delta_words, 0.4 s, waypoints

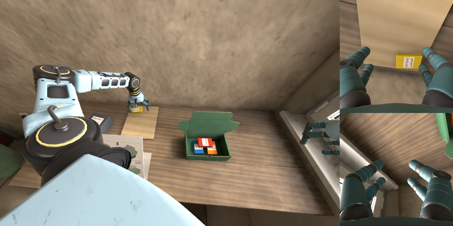R 500 393 197, 12 98 17, -80 -1 60, 44, tips 19 -30 131, 19 30 131, -19 30 131, -19 -30 131. L -195 600 543, 0 100 5, -99 1 -11, 91, tips 19 54 131, 19 -54 131, -19 -54 131, -19 54 131. Base. Head 40 50. Camera 704, 0 77 64, 100 0 0

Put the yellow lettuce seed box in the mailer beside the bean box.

R down 1 tipaway 0 open 1t500500500i500501500m500499500r500500500 L left 45 down 25 away 57 tipaway 1 ccw 1 open 2t500501500i500499500m500499500r500500500 B500500500 E499500
